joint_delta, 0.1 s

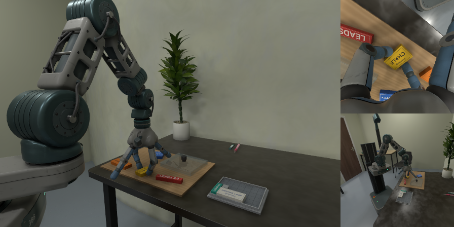R joints -4 -40 24 122 0 34 -69, 466 237 28, 0 0 -100, -39 92 0, 34, tips 0 -26 158, 124 0 138, 0 28 158, -124 0 138. Torso joints 522. Camera 313 -456 355, 35 92 -17, 93 -36 -2

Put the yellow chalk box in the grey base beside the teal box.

R500500500500500500500485t500504498i499500501m500494497r502500501
